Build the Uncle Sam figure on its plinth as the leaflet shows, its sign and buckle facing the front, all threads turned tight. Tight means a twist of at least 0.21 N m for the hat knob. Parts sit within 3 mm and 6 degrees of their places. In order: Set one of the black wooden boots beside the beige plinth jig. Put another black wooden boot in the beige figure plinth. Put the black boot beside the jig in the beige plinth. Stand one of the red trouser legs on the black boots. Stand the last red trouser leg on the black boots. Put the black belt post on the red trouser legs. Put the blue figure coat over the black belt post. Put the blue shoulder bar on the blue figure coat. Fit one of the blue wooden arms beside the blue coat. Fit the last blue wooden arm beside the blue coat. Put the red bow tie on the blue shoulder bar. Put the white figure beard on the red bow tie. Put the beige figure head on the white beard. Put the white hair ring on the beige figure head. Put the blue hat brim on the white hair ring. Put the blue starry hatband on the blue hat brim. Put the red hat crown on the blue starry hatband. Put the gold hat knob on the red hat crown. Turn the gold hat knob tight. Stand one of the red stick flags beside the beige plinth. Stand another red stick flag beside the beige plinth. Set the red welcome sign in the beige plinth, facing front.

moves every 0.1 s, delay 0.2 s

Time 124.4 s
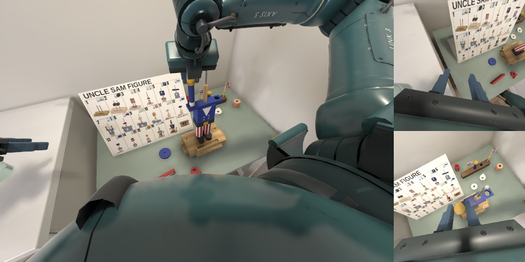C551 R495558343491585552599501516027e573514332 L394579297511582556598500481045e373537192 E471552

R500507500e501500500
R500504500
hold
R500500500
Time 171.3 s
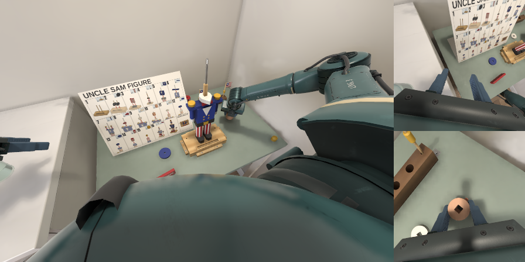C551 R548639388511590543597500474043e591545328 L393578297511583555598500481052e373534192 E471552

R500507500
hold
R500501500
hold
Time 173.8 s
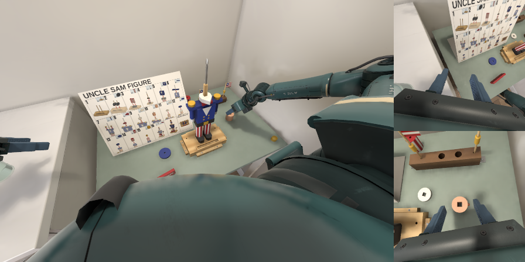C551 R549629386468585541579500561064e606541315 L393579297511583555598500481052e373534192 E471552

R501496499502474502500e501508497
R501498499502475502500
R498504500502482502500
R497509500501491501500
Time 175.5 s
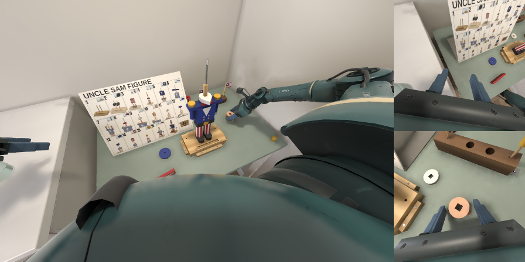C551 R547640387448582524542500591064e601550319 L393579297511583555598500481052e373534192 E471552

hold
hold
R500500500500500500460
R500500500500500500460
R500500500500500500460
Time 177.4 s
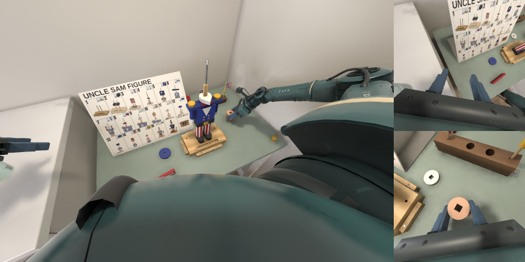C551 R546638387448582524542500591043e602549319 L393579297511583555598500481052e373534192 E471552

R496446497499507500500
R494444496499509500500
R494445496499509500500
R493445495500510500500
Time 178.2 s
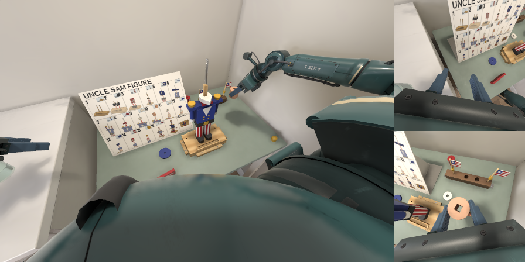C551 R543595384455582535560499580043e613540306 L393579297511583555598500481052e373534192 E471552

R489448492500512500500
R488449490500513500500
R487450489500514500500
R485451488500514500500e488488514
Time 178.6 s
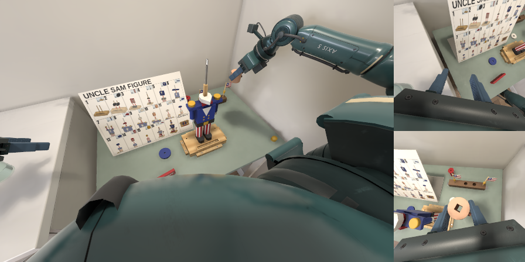C551 R539573381461582541572500569043e614538306 L393579297511583555598500481052e373534192 E471552

R484453487500515500500e485484517
R483455484499516500500e483482519
R482459483499517500500e479478520
R480462481500518500500
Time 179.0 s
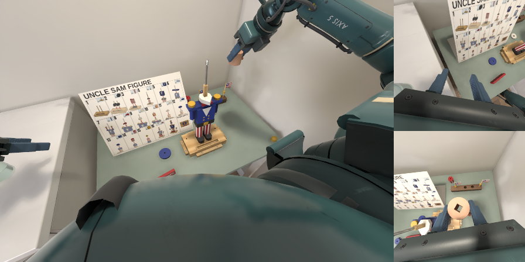C551 R533552376470582549585500553043e609534311 L393579297511583555598500481052e373535192 E471552

R478465479500520500500
R476471476500521500500
R474476475500521500500
R473483473500522500500e462467515
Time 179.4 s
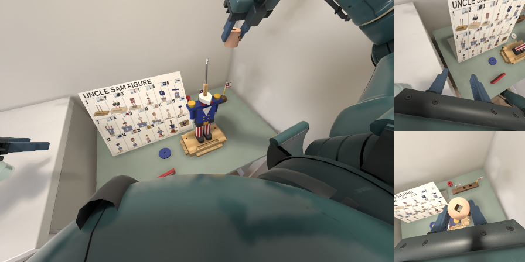C551 R525536368483582555596500529043e599524320 L393579297511583555598500481052e373534192 E471552

R471489472500522500500e461462509
R471497471500522500500e460459502
R471503470499522500500e459460497
R472510472499522501500e459463494
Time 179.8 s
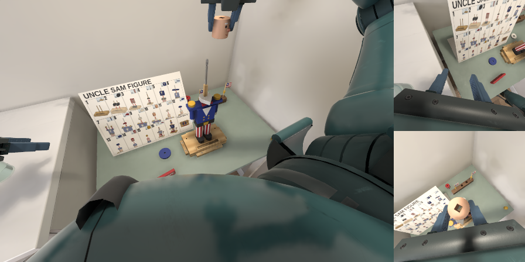C551 R514528356501582557600500498043e584510326 L393579297511583555598500481052e373534192 E471552

R474514475500520501500e460467491
R479517482500516501500e467474491
R486516489500512501500e476482492
R495512499500507501500e489490495
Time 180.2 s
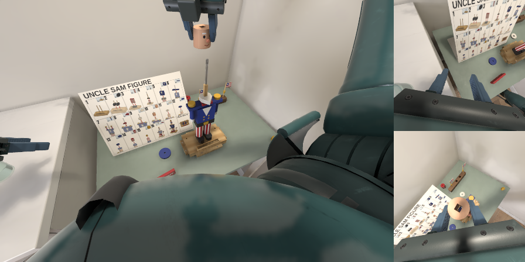C551 R502531345518582554595500468043e567494323 L394579297511583555598500481052e373534192 E471552

R501507506e499496496
R503503507e503497496
R502501505e502497496
Re501497498
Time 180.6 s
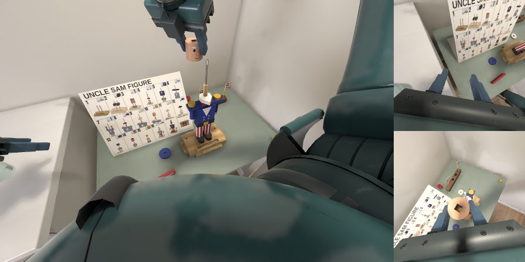C551 R499537343524582552590501457043e561489321 L394579297511583555598500481052e373535192 E471552

R500500501
hold
hold
hold
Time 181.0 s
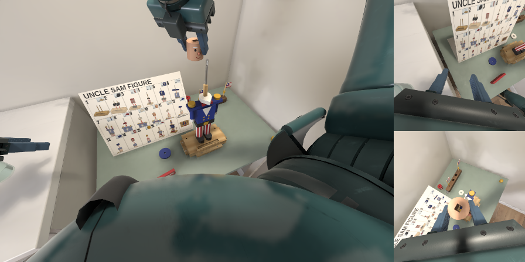C551 R499537344524582552591501458043e562488320 L393579297511583555598500481052e373535192 E471552

R508500505
R517501511500499499500
R521503513
R519505512500498499500
R511507508
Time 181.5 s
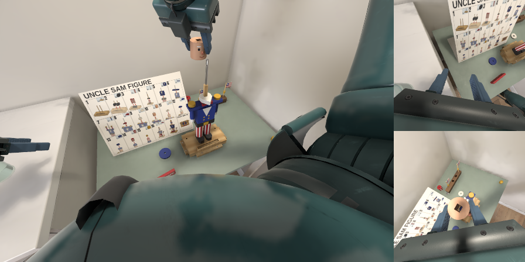C551 R503537347524582552591500458043e565489320 L394579297511583555598500481052e373535192 E471552

R504508503
R501509500
R500510500
R500514501
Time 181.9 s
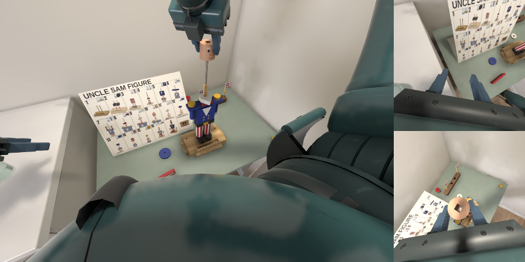C551 R508540350523582552591500460043e570493321 L393579297511583555598500481052e373535192 E471552

R500519500
R500526500
R500532500e497508506
R500533500
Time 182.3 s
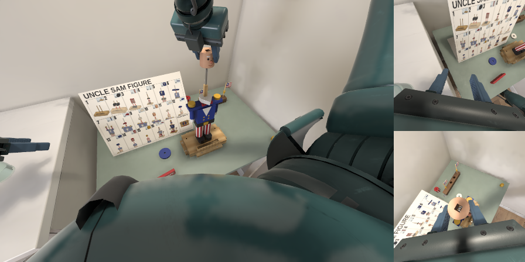C551 R508546350524582552591500460043e570495323 L393579297511583555598500481052e373535192 E471552

R499529500
R499522500
R500515500
R500507500
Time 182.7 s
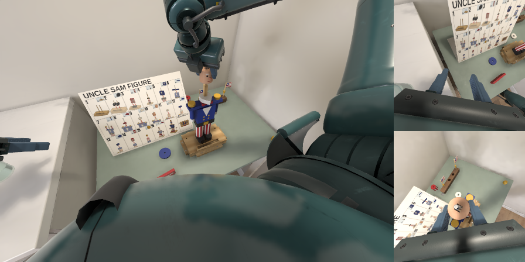C551 R508558350523582552591500460043e569498325 L393579297511583555598500481052e373534192 E471552

hold
hold
hold
R500507500
R500515500501500500500
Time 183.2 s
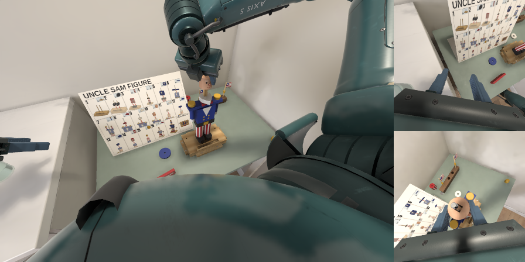C551 R508563350523582552591500460043e568499327 L393579297511583555598500481052e373534192 E471552

R500519500
R500518499
R500514499500500501500
R500511500
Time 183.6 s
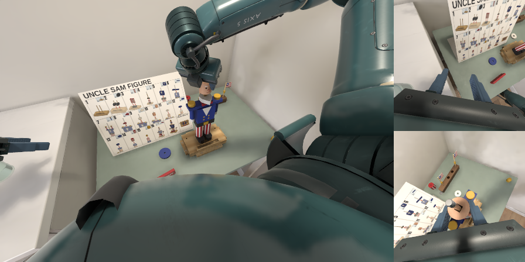C551 R508568350523582553591500460043e567501328 L393579297511583555598500481052e373534192 E471552

hold
hold
hold
R500500500500500500512
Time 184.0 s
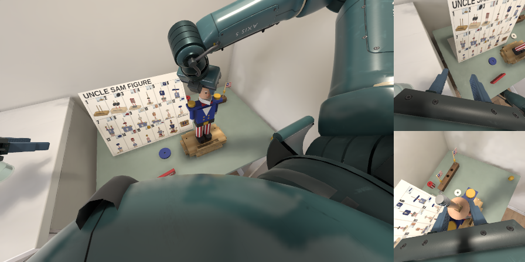C551 R508572350523582553591501459043e566503329 L393579297511583555598500481052e373534192 E471552

hold
hold
hold
R499496497e499495498
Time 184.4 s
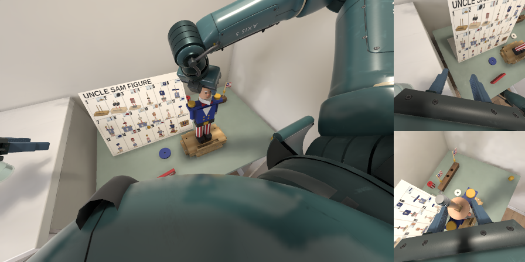C551 R508572350523582553591501459055e566503329 L393579297511583555598500481052e373534192 E471552

R497490493e497491496
R495483490
R494480488
R495478491499497501500
R498478498495493502500
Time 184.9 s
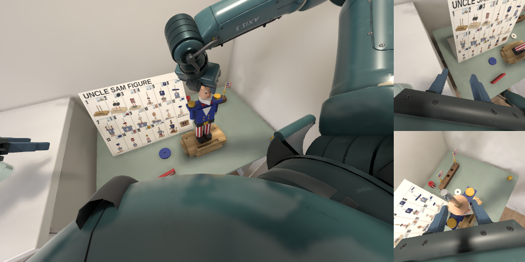C551 R507568348523582553591501459055e566501328 L393579297511583555598500481052e373534192 E471552

R501480506491487503514
R503482512486481504500
R505485516484476503500
R506489518484474502500
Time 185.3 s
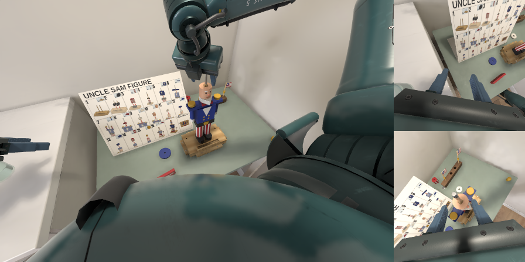C551 R506559346516586549595501469060e571499326 L394579297511583555598500481052e373534192 E471552

R507493519484473501500
R508497520485473499500e512512500
R509502520487472498500
R510507520490471497500
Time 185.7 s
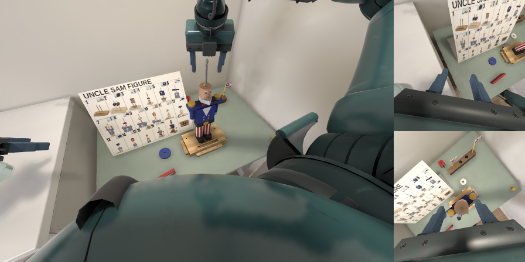C551 R508554354498595530600500504069e583507325 L393579297511583555598500481052e373534192 E471552

R510512521492471497500
R510517521495471497500
R509522520498471499500
R509526519501472500500
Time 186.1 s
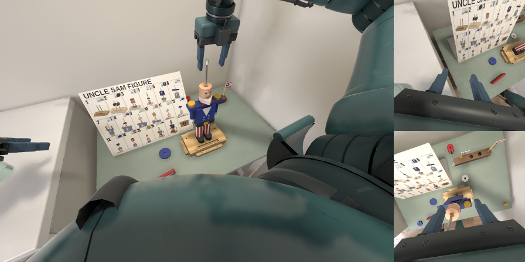C551 R512557362494599513590500543069e584512326 L393579297511583555598500481052e373534192 E471552

R508530519503473502500
R507534518504474504500e510516499
R506537516504476506500
R504538514505477507500
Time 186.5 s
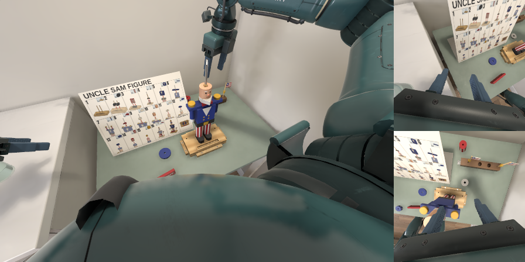C551 R515567370490599509566500575069e586518328 L393579297511583555598500481052e373535192 E471552

R503540512505479509500
R503542511504480510500
R503543510504481510500
R501544508503481511500
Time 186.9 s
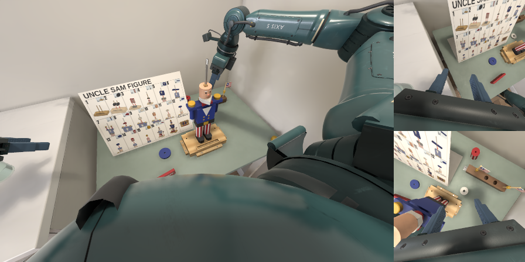C551 R517583377477597509538500593069e591526327 L393579297511583555598500481052e373534192 E471552

R501545507502482511500
R501546506502483511500
R500547505502484511500e493521505
R499548504501485511500e489522506
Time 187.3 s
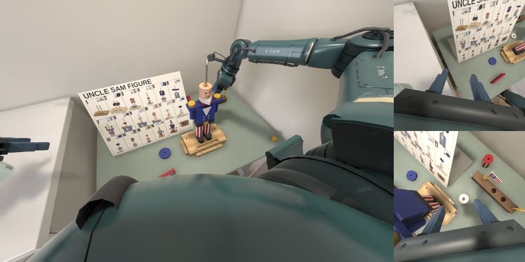C551 R518602380460592504512500599069e593535327 L393579297511583555598500481052e373534192 E471552

R499548503500487510500e484526509
R499547502500489508500
R498540501500493505500
R496528500
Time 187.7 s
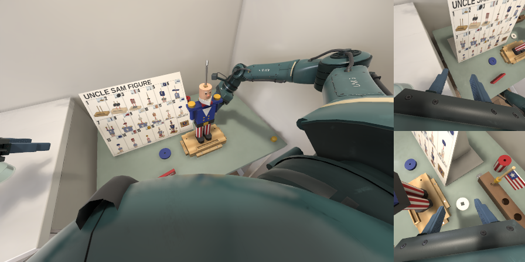C551 R518622382446584495491500600069e588545329 L394579297511583555598500481052e373535192 E471552

R497517500
R498507500
hold
R500500500
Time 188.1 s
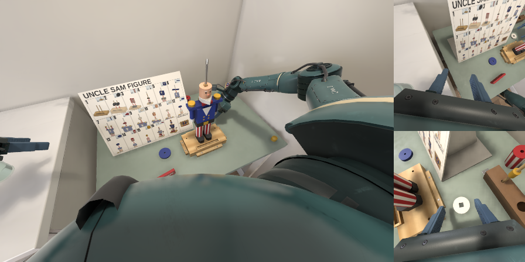C551 R517635382443582491484500599069e583553331 L393578297511583555598500481052e373534192 E471552

hold
R499503500
R497510500
R495515500
R495515500501499499500
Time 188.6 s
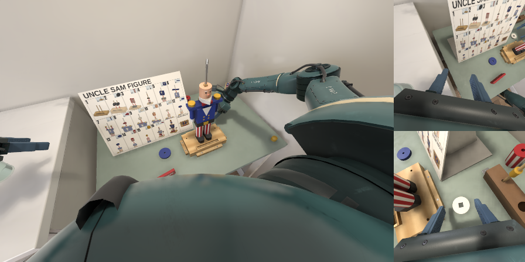C551 R516636382443582491485500599069e582553331 L393579297511583555598500481052e373534192 E471552

R496513500
R497510500
R498508500
R498505500
